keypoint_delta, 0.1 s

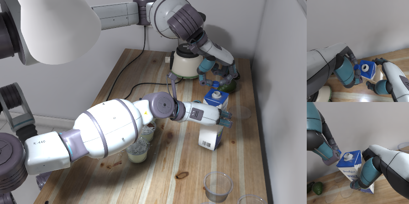R 210 665 830, 43 58 69, 85 0 -53, 80, tips 22 7 153, 30 108 155, 6 106 154. L 210 566 858, 0 100 0, -98 0 -18, 10, tips 24 -36 133, 26 -78 135, 9 -56 78. Camera 815, 0 60 80, 100 0 0

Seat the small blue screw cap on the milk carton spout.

R500500500508500496494500504t500504500i500496500m500495500 L499501498511500501490500500t500493498i501508496m500500500
